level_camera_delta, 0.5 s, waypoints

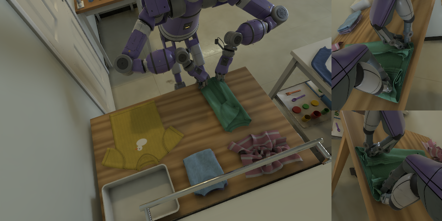R 103 856 656, 1 100 -1, 89 -1 -45, 0, tips 15 43 123, 22 55 125, 4 54 125, -12 50 121. L 208 855 690, 0 100 -1, 45 1 89, 0, tips 13 -44 125, 17 -52 126, 4 -49 125, -13 -47 121. Base. Camera 872, -10 86 50, 99 11 0

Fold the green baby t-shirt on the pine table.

R500501500500500500500t503515494i499489496m501496498r500500500 L505483503499519501500t502506500i504496500m500494500r500492500 B500500500
